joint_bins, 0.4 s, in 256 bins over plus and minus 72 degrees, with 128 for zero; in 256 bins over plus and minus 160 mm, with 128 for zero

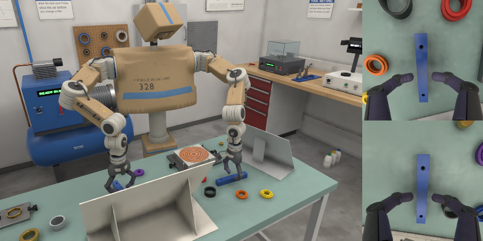R joints 86 25 -115 81 -63 0 38, 420 -247 22, 0 -1 -100, -33 94 -1, 34, tips 0 -26 130, 0 25 131. L joints 86 12 -120 56 -61 13 145, 478 232 23, 0 0 -100, -99 -11 0, 33, tips 0 25 130, 0 -25 131. Torso joints 617. Base. Camera 1309 -253 728, -87 26 -41, 29 96 -1

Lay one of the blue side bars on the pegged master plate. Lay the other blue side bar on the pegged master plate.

126 127 127 126 130 127 127 69 128 128 128 128 128 128 126 127 127 125 129 128 127 67 128 128 128 128 128 128 128 128 128 128
